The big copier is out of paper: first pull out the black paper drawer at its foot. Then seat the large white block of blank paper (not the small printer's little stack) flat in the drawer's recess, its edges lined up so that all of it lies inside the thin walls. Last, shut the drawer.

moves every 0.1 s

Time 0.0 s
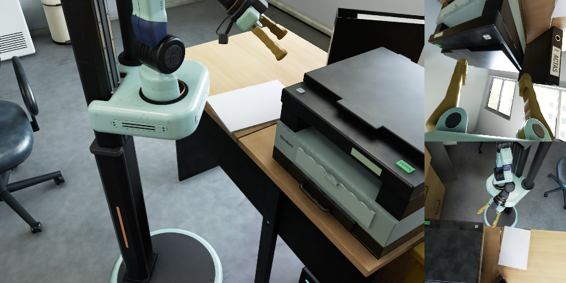C541 R543610466577563488514502599100e468547441

hold
R500501498502502500500
R500503496505506501491
R500507491510512502500
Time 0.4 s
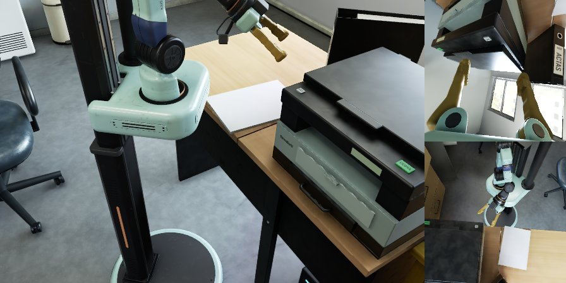C541 R543611464575564486520497598091e468547441

R500511487515519503492
R500514484518523503500
R500515482519526502492
R499515481519528502500
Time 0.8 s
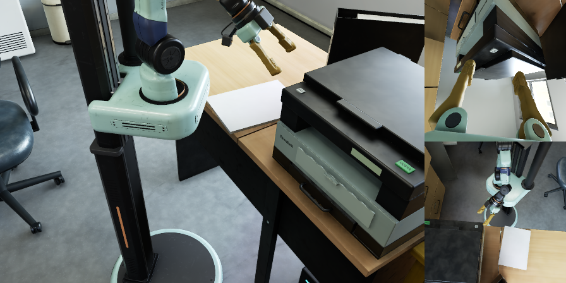C541 R543617457567572479553474581076e470546443

R498515482519528502493
R498515483519528501500
R499514482518529500492
R499514482517529500500
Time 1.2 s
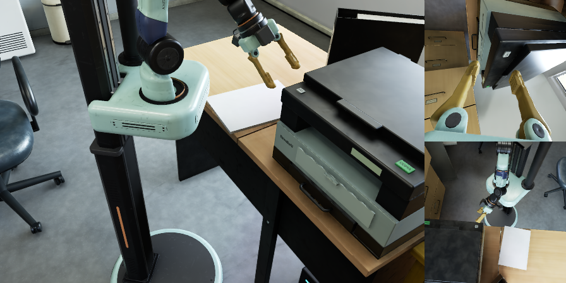C541 R542623450556579474580457542061e473546445

R498514483517529499492
R497514484516530499500
R497514483516530499493
R498515483515530498500
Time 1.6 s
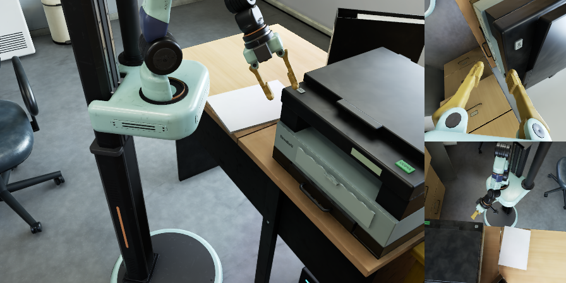C541 R541629443545585472587451493046e477547446

R498515484515530498491
R498515484514531498500
R498516484514531498492
R498517484514531497500
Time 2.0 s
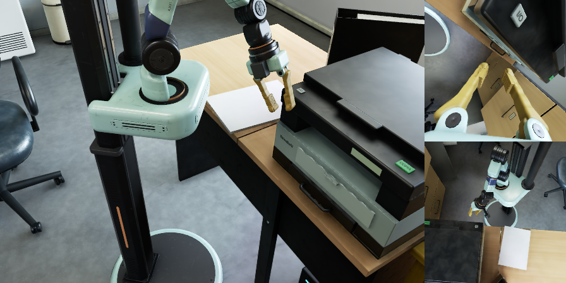C541 R541636436535590473571456445029e483548446

R499517485514531497491
R500518485513531497500
R500519485513530497500
R501520484513530496500
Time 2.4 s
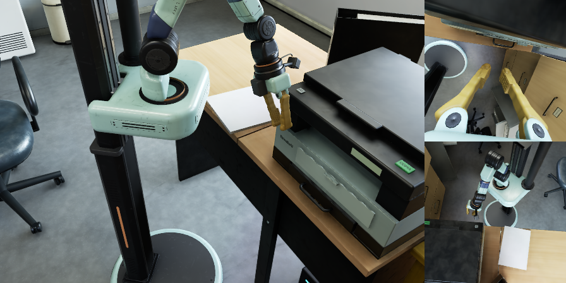C541 R541645429527594477536468412020e491550444

R501521484513531496500
R502521485513531496500
R503521486512531495500
R504522486512531494500
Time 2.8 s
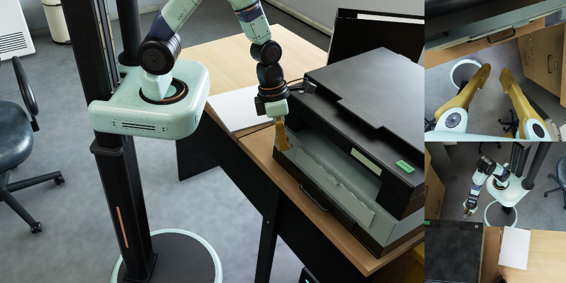C541 R542654423524596484490486402020e499555439

R505522486512531494500
R507521486512531493500
R510521487512530492500
R513522488512530491500
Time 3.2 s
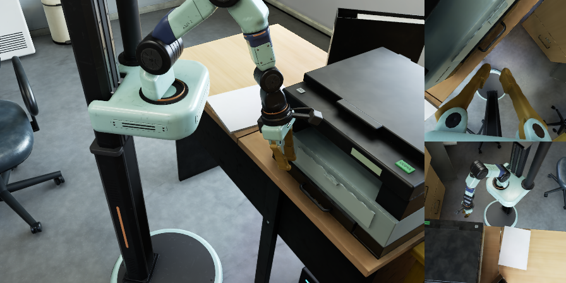C541 R545664418528595490447507416020e506561432

R515522489512531491500
R519523490512529490500
R523525491511527489500
R521523493508519491500
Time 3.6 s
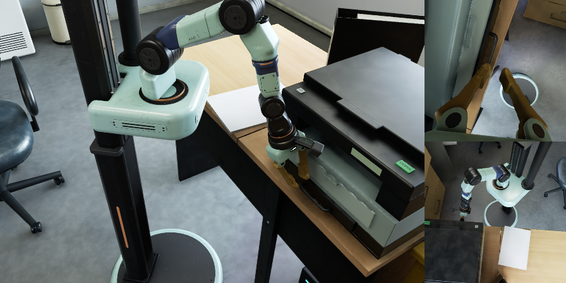C541 R553675414538592492420528447020e513572426

R515518496504509495500
R508511498501503498500
hold
hold
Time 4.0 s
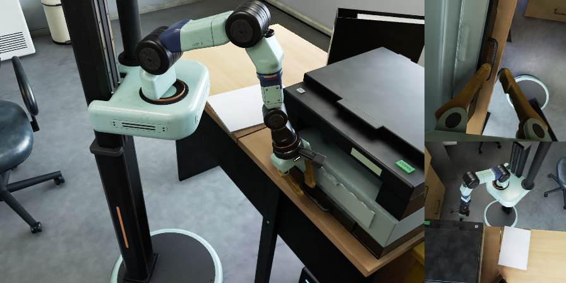C541 R556679413540591492418532452020e516578425

hold
hold
R503504500
R505508500
R507513499
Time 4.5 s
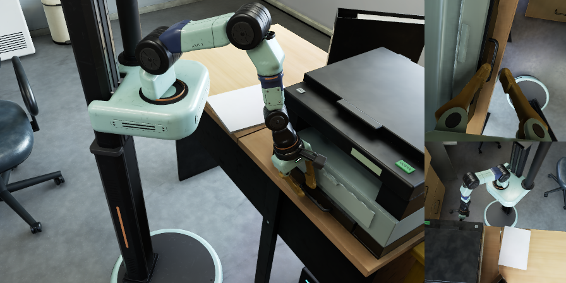C541 R557681413540591492418532452020e517579425

R509516498
R508516499
R506513499
R505511499
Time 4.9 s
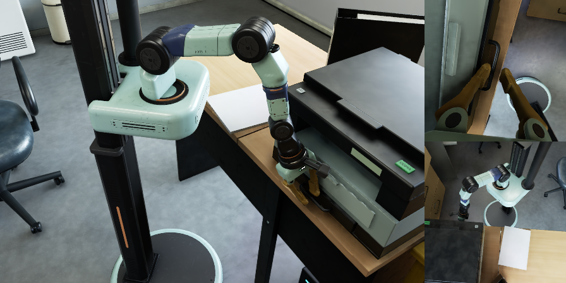C541 R561687412540591492418532452020e520586424

R504510499
R503508499
R502505499
hold
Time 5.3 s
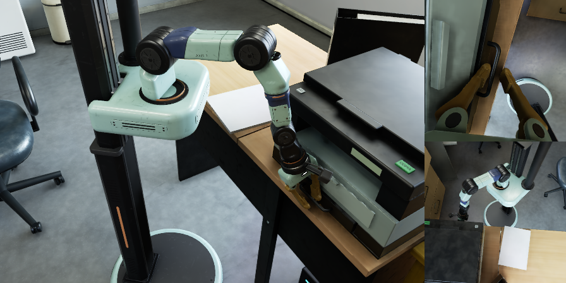C541 R562691412540591492418532452020e521590424

hold
R501500500500500500487
hold
hold
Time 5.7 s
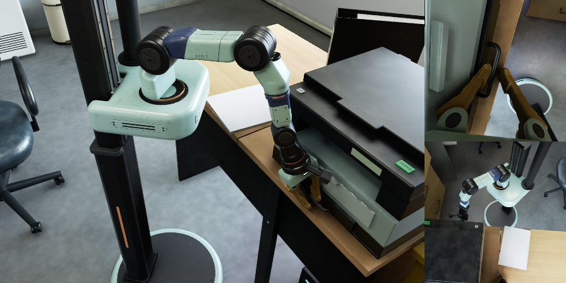C541 R563691412540591492418532452009e521590424

hold
hold
hold
R493501496500500500497
R486501492500500501505
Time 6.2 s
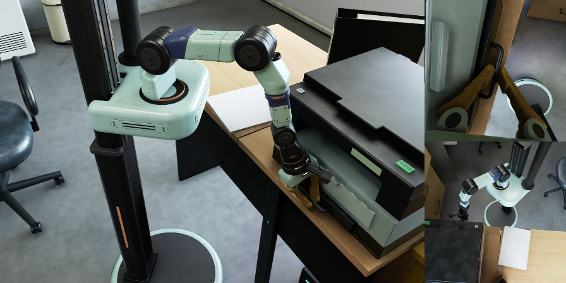C541 R562691412540591492419532452007e520590423

R474500485
R465500479499500502500
R459500475
R457500474499500502500
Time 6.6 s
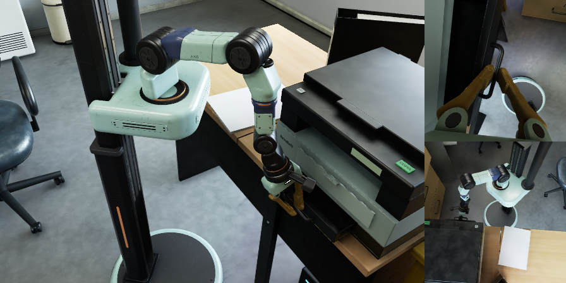C541 R549691404540591492419531451007e515587415

R457500474499500503500
R457500474498501503500
R457501473
R458501473499501502500
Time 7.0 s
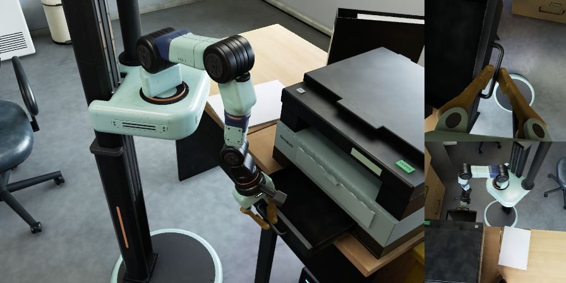C541 R531691394538592490418528450007e505586404

R458501473499501503500
R458501473498501503500
R458501473
R459501473499500502500
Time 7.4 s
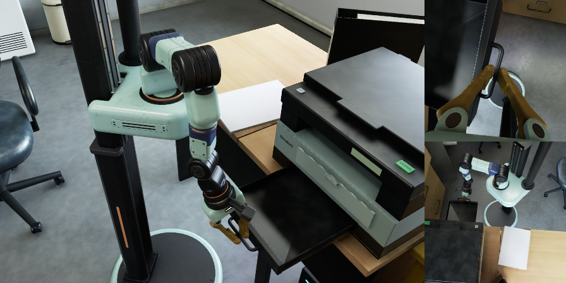C541 R514691383536593489417526450007e490585395

R463501476499500503500
R469501479498501503500
R477501484
R483501487
